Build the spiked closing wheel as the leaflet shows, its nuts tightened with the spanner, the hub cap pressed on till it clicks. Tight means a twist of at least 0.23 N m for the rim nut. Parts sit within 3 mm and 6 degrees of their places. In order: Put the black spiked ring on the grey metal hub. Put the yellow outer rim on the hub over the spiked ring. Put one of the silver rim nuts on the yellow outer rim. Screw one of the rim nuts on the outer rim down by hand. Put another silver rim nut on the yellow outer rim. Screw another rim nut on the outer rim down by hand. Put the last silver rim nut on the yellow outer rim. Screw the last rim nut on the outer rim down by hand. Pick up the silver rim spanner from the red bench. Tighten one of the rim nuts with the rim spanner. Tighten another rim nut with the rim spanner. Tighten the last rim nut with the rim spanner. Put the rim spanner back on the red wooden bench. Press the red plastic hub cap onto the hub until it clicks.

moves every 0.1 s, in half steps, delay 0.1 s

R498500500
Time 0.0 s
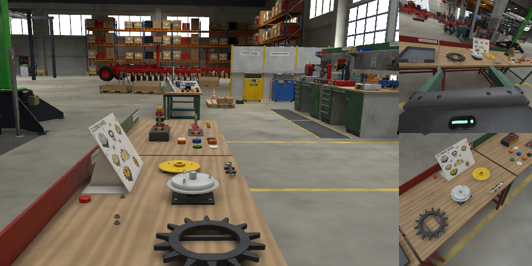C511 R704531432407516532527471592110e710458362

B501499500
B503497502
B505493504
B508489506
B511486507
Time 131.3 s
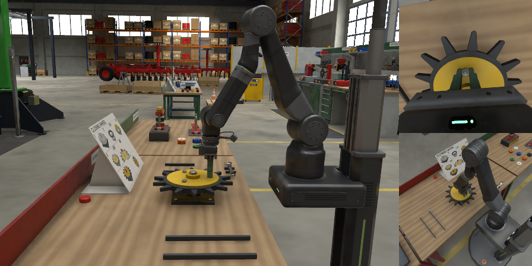C511 R511606571500600500488500401016e550463562

R504498499500542500500
R504498499500516500500
hold
hold
R504498499498500500514
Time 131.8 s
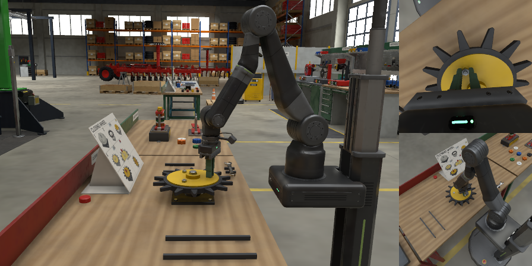C511 R511606571500600501462501407016e550463562

hold
hold
hold
R500494500
R502474502500498500500
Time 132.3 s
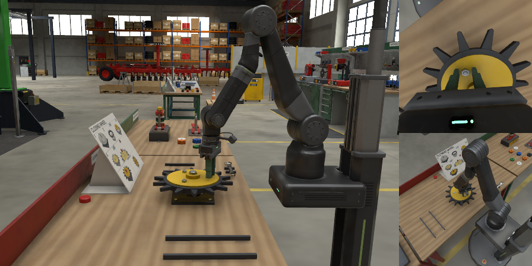C511 R512605571500600500462500407030e550463562

R504456509500494500506
R511456527500484500500
R513468544500472500500
R516482552500466500500
R517494555502464500500
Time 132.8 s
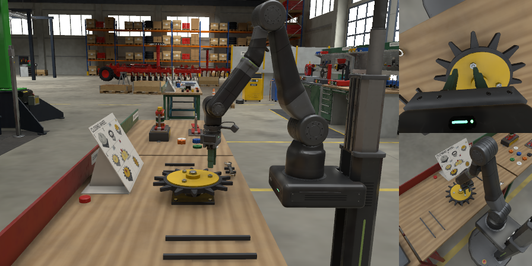C511 R513596578500600499477500403036e559458567

R519500555502464500500
R517500555502464500500
R517498555500464500500
R519498555500462500500
R517500555502462500500
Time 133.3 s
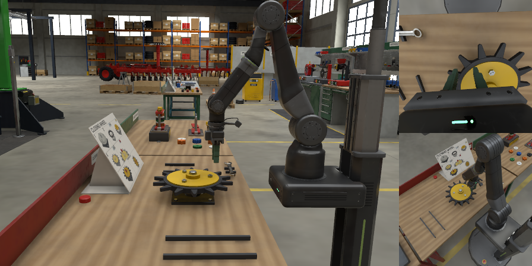C511 R518596593500600499512499401036e561457574

R517500555502464500500
R517500555502464500500
R517498555502464498500
R517498553502464498500
R517500553502464500500
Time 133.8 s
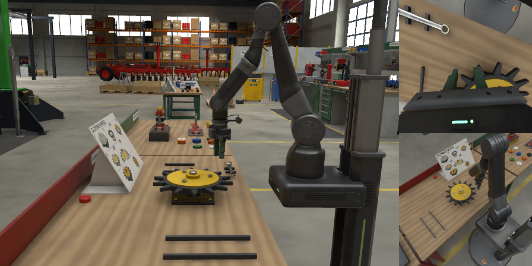C511 R522596608500600500545500411036e561457581

R519500555500464500500
R519500555500464500500
R517498555502464500500
R517498553502462500500
R517500553502462498500
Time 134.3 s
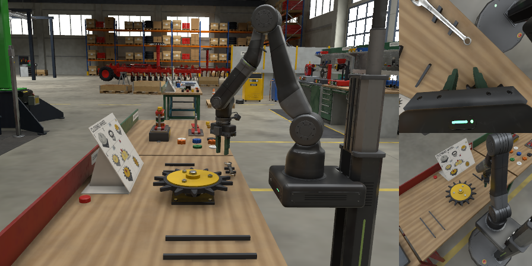C511 R527596623500600500573500432036e562458589

R517500555502464498500
R517498555500464500500
R517498553500464500500
R517500553502464500500
R517500553502464500500
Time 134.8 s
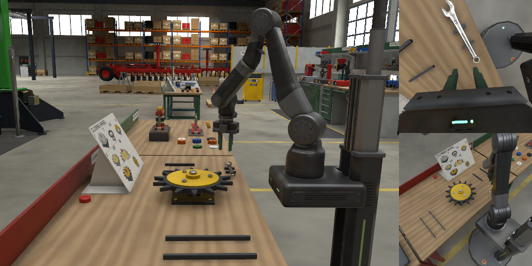C511 R531596638500600499592500461036e563459598

R517500553502464500500
R517504553502464498500
R517522553500464498500
R516546548500466500500
R511570535502476500500
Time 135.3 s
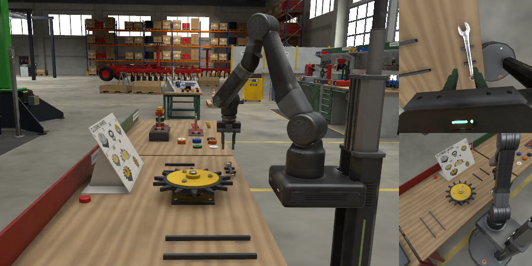C511 R536600653500600499600500495036e562463607

R506580520502486500500
R503568507
R502546500
R502520498
hold
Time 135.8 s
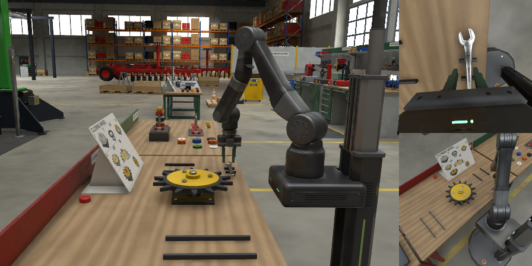C511 R537617657500600500600500504036e552474620

R500498498
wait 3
R503498496
R501498496
hold
hold
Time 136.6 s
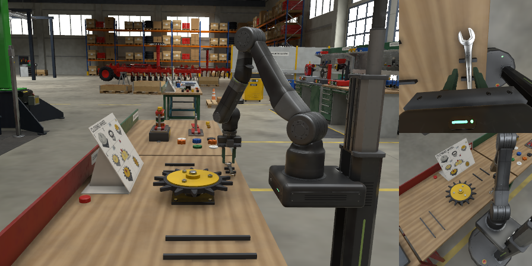C511 R537617657500600500600500504036e552474620

hold
R509512494
R516526491500502500500
R513530495
R507526497
R502514498
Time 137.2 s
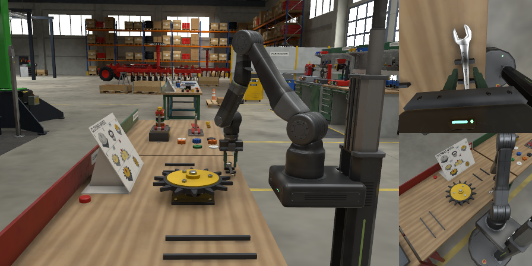C511 R539622656500600500600500503036e550477623

hold
hold
R500498498500500500464
hold
hold
hold
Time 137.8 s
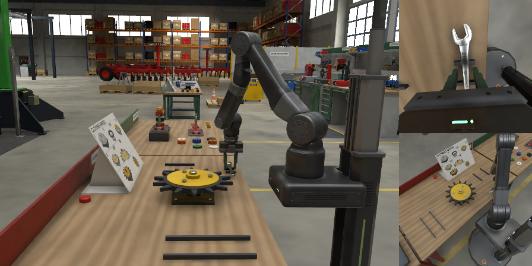C511 R539623656500600500600500503027e549478624

hold
hold
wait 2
R502474498
R500446498
R502416490
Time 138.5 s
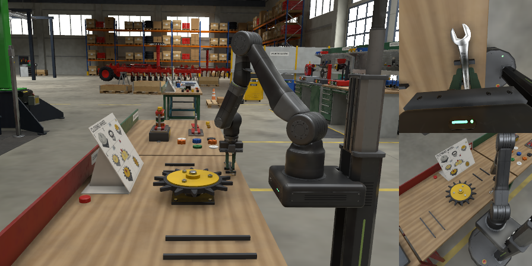C511 R539621656500600500600500503017e550477623

R500400480500496500500
R498400461500490500500
R499412438500484500500
R495436417500480500500
R494458401498476500500
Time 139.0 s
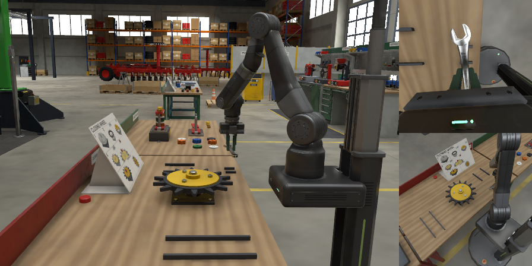C511 R539597648500600500599500510017e565461604

R494478391498472500500
R493492386500472502500
R493498386500472502500
R493500386498472502500
R493500386498472502500
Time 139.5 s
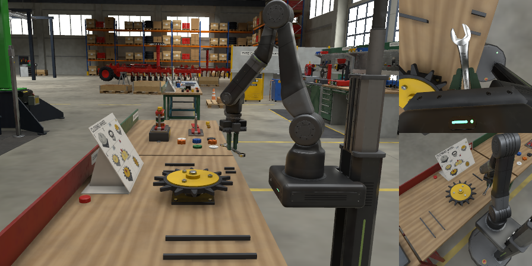C511 R537591619499600501594500535017e573454585

R493500386498472502500
R493500386498472500500
R493500386496472499500
R493500386496472501500
R493500386498472502500
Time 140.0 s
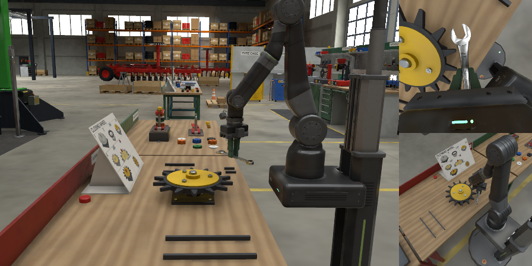C511 R535591588500600500581500558017e578452572

R493502386498470502500
R493510390496472501500
R494536413496478499500
R495560438498486500500
R497560467498492500500
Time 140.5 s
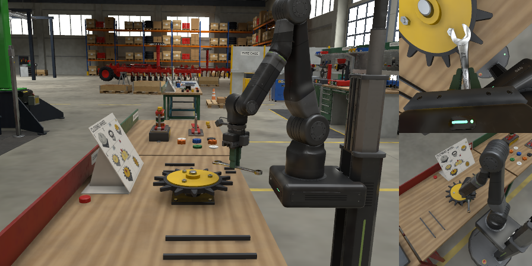C511 R534595560499600499564502577017e575453561

R498544489
R500524500
hold
hold
hold
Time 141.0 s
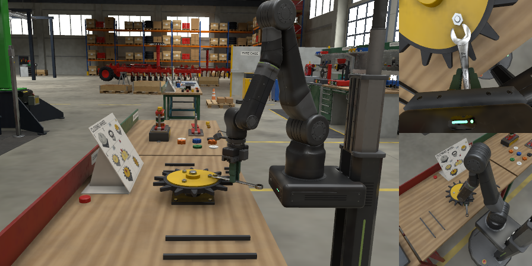C511 R533605556499600498562502579017e563458553

hold
hold
R500500502
hold
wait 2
R499500506
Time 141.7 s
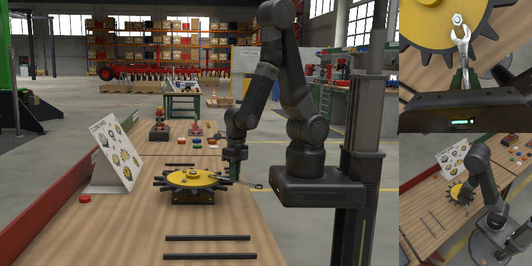C511 R533605556499600498562502579017e562458553

R496500511
R492500511
R491498506
R493498503
hold
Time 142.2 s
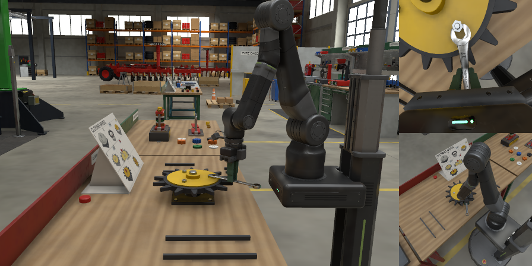C511 R531605558499600498562502579017e561459554

hold
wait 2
R493500505
R486500507500502500500
R484498499500512500500
R486498489500522502500
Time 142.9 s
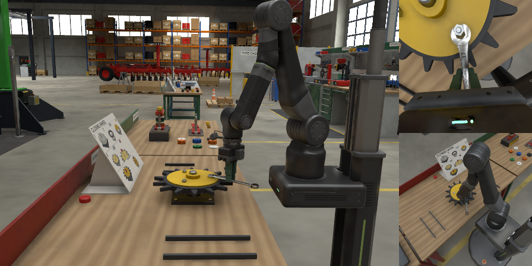C511 R529605558499600498562502578017e560459555

R486498487500528502500
R486498487500528502500
R484498487500528500500
R484498487500528500500
R484498488500528500500
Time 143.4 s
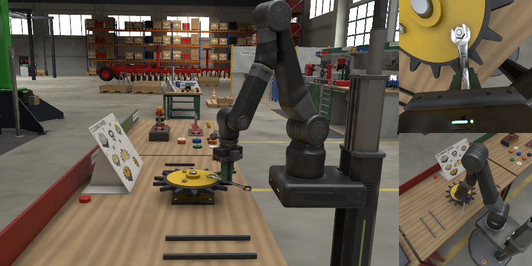C511 R526605555499600498579502562017e559460553

R482498490500528502500
R482498490500530502500
R481498492500528502500
R489498496500518500500
R494498499
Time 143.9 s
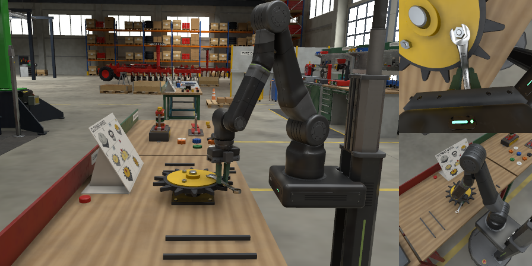C511 R521605552498600499591502541017e557461551

hold
hold
R502498502500496502500
R508498502500490502500
R516494493
R518486483500496500500
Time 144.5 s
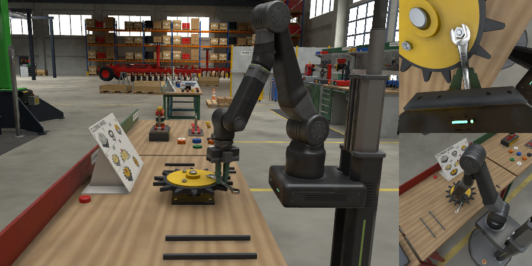C511 R521605552498600499591502541017e558461551

R510462484500500500500
R491444486498504500500
R458456477498516500500
R428480462500526500500
R416494454500530498500
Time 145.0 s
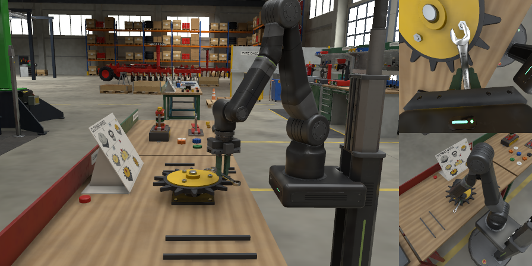C511 R519596547498600499593503537017e566457553

R416498452500532500500
R416498454500532502500
R419502456500530502500
R432520463500526500500
R449538471500520500500
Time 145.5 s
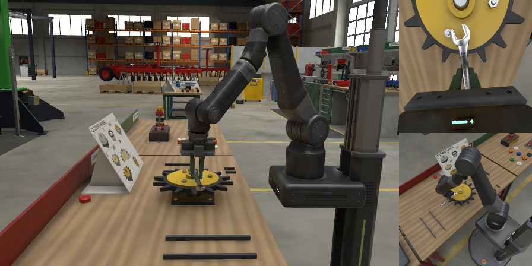C511 R496596534498600500600502508017e553464546

R473542484498510502500
R493532496498504502500
R504516503
hold
hold
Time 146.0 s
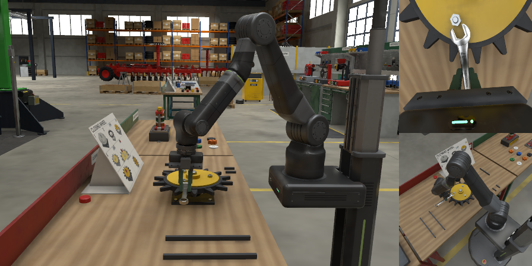C511 R489605530498600500600502498017e544471541

hold
hold
hold
R502496502
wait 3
R501498506
R501500513
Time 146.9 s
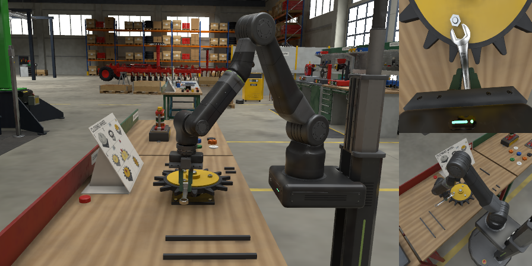C511 R489605530498600500600502498017e544471541

R501500515
R499498514
hold
hold
hold
